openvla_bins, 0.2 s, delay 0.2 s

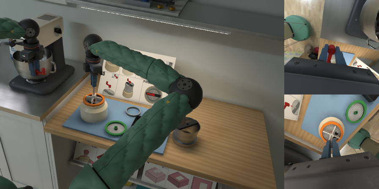R -237 -54 1250, -10 83 55, 49 52 -70, 7. L -502 -106 1201, -9 83 55, 28 -51 81, 23. Camera 872, 9 -83 -55

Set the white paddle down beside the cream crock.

151 111 122 128 128 128 0 128 128 128 128 128 128 0
